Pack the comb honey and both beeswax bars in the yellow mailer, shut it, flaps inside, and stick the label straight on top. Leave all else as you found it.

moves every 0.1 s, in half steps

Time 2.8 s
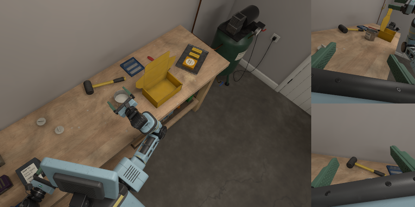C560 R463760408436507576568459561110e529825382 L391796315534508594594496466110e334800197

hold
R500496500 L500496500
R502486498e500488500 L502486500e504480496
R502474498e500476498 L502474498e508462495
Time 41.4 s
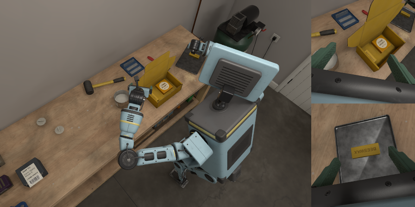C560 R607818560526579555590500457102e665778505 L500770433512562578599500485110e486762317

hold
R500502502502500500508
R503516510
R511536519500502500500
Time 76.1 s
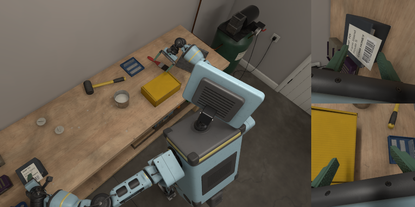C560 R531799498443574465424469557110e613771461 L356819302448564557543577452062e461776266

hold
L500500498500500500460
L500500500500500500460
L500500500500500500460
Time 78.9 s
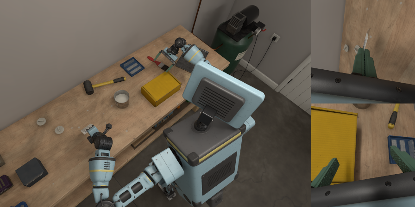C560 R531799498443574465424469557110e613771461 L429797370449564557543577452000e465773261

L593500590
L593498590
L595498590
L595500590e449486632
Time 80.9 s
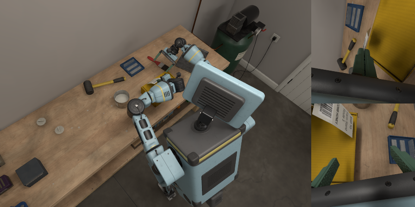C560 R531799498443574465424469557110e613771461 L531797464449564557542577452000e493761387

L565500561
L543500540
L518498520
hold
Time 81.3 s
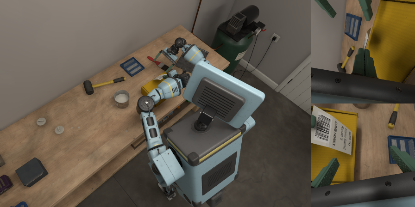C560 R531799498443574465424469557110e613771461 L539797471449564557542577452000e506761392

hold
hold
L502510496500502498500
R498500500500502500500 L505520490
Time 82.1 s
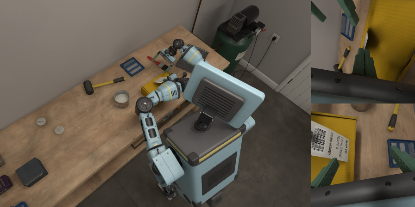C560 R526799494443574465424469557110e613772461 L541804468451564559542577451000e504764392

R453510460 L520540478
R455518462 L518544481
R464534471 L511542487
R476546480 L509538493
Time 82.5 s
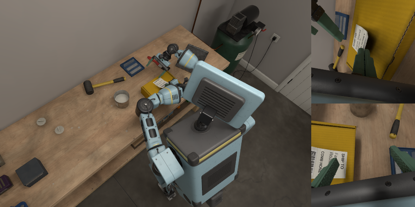C560 R518804487443574465424469557110e610775460 L544812464451564559542577451000e505768392

R489552491 L502522496
R496550498 L500508500
R500542500 L500500500
R500532500
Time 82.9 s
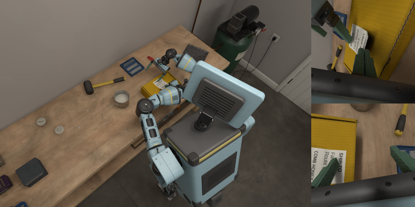C560 R517814486443574465424469557110e610780459 L544814463451564559542576451000e505770392

R500518500
hold
hold
L500500500500500500514
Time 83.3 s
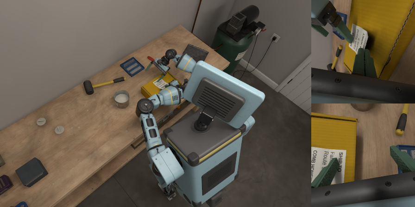C560 R517815486443574464424469558109e609781459 L544814463451564559542576451001e505770392

hold
hold
hold
L504494496
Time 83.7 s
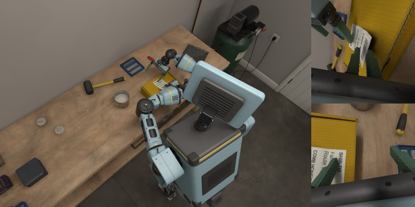C560 R517815486443574464424469558109e609781459 L544814463451564559542577451014e505770392

L511486487
L522478476e506478500
L529472468e512460501
L515472469500498496500e498462496
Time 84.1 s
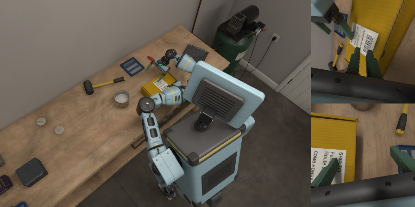C560 R517815486443574464424469558109e609781459 L549809458451564559542577451014e506765393

L482476474499494486500e467484487
R502496500 L444476477498490474500
R504476496 L416476469497486462500
R515470483 L401472464498484454500
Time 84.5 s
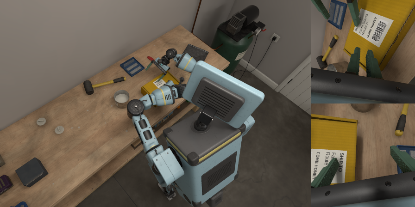C560 R517812486443574465424469557110e610781460 L536804452462575554562564455014e492764387

R535484461502500500500 L393476461502486448500
R540512457 L393484461506486446500
R522530476 L395488463510486445500
R504530494 L406492468510488451500
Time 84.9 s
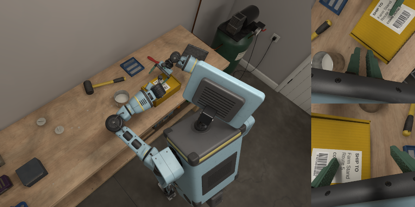C560 R524815479443574466424469557110e622783462 L513800444488582556587536465014e466771367

R498518500 L426496476509492463500
R500496500 L455496486506496478500
R502476496 L482498495
R515470483 L496498500500500498500
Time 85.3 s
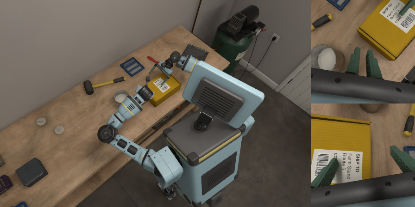C560 R524812478443574465424469557110e623783462 L505799441498581558592524468014e457776354

R537484461
R540512457 L500502500
R522530476
R504532494
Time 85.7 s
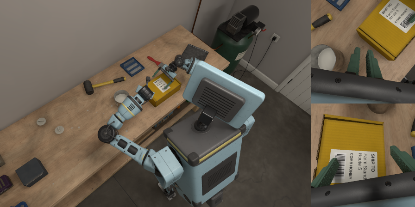C560 R530815471443574465424469557110e633785463 L505799441499581558592524468014e457776354

Re502500500
hold
hold
hold
hold
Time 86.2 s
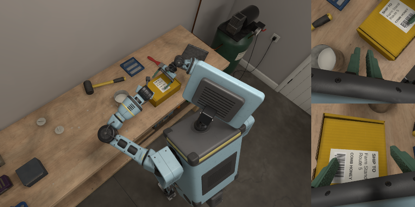C560 R530816471443574465424469557110e633785463 L505799441499581558592524468014e457776354

R498484502 L500500500500500500540
R502462504500504500500 L500500500500500500540
R524444522496516500500 L500498500500500500539
R553444540490530497500
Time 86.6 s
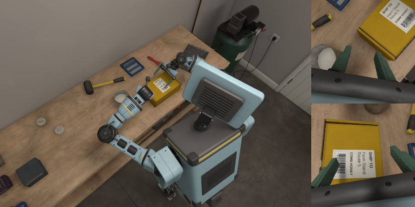C560 R533807474441574468429471564110e635782464 L505799441499581558592524468057e457776354

R576452558484542495500
R587466567480548494500
R591474569479550492500
R591476569479550492500
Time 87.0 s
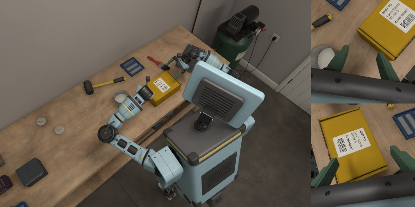C560 R552800488435573480456485588110e651778463 L505799441499581558592524468060e457776354

R589476567481550492500e567478485
R585478565480548494500
R568482552484538495500
R547490536488526495500
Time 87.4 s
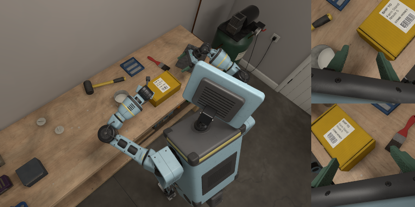C560 R568796500433574491485499599110e663775460 L505799441499581558592524468060e457776354

R523494518494514498500
R507498507
hold
hold
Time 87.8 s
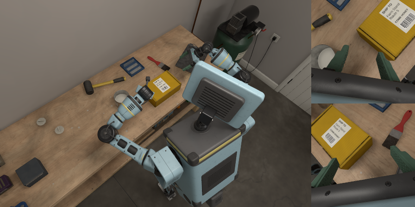C560 R570795502433574493489500599110e665774459 L505799441499581558592524468060e457776354

hold
hold
hold
hold
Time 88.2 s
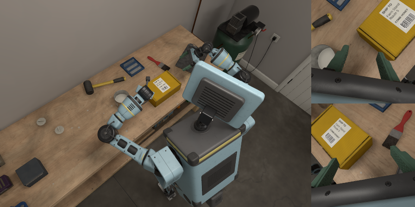C560 R570795502433574493489500599110e665774459 L505799441499581558592524468060e457776354

hold
hold
hold
hold
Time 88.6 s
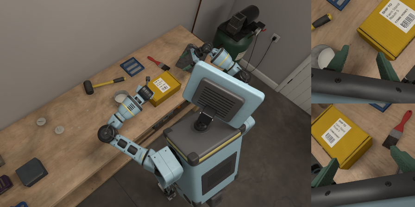C560 R570795502433574493489500599110e665774459 L505799441499581558592524468060e457776354

done
